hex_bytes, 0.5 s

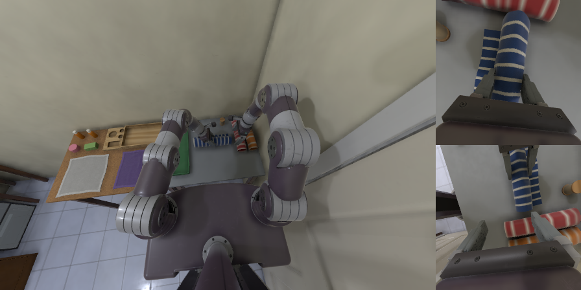R 108 749 481, -31 95 -4, -8 1 100, 94. L -34 867 522, 48 88 3, 9 -1 -100, 54. Base. Camera 913, 0 87 49, 100 0 0

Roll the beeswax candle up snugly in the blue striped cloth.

8008008008008008000007F37A07F86847E273E1E6800800800
